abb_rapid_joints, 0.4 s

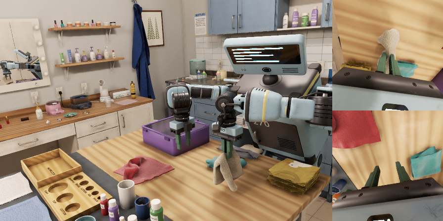R joints 133 35 -95 92 -79 93 -33, 546 -177 142, -1 0 -100, -100 1 1, 45. L joints 135 18 -93 85 103 -93 66, 533 55 165, 0 1 -100, -2 -100 -1, 10. Torso joints 361. Base. Camera 1286 631 619, -60 -75 -27, -76 64 -7
T_ROB_R: MoveAbsJ [132.9,34.8,-94.6,91.9,-79.2,92.7,-32.8], vmax, fine, tool0;
T_ROB_R: g_MoveTo 44.6;
T_ROB_L: MoveAbsJ [134.8,17.8,-93.0,85.3,103.3,-93.0,66.4], vmax, fine, tool0;
T_ROB_L: g_MoveTo 10.0;
Set_torso [361.0];
Set_base [0.0,0.0,0.0];

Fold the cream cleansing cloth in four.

T_ROB_L: MoveAbsJ [134.5,15.5,-93.5,83.9,103.2,-92.0,67.8], vmax, fine, tool0;
T_ROB_L: g_MoveTo 5.1;
Set_base [0.0,0.1,0.0];
